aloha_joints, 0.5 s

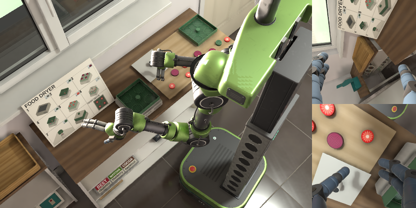R joints -31 12 83 -40 -99 -87, 500 -48 111, 0 1 -100, -39 92 1, 54, tips 0 -36 145, 12 35 147, -12 34 146. L joints 39 -2 129 0 -109 -21, 467 488 320, 78 32 -54, -54 -9 -83, 126, tips 0 75 145, 12 -74 147, -12 -74 147. Torso joints 701. Camera -195 824 1763, 32 -37 -87, -80 -59 -5
[0.677, -0.039, 2.249, 0.008, -1.894, -0.360, 1.00, 0.000, 0.075, 0.145, 0.012, -0.074, 0.147, -0.012, -0.074, 0.147, -0.542, 0.201, 1.457, -0.694, -1.725, -1.515, 0.42, 0.000, -0.036, 0.145, 0.012, 0.035, 0.147, -0.012, 0.034, 0.146, 0.701]

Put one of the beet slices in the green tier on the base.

[0.676, -0.039, 2.248, 0.007, -1.894, -0.360, 1.00, 0.000, 0.075, 0.145, 0.012, -0.074, 0.147, -0.012, -0.074, 0.147, -0.370, 0.101, 1.415, -0.693, -1.641, -1.393, 0.43, 0.000, -0.036, 0.145, 0.012, 0.035, 0.147, -0.012, 0.035, 0.146, 0.701]
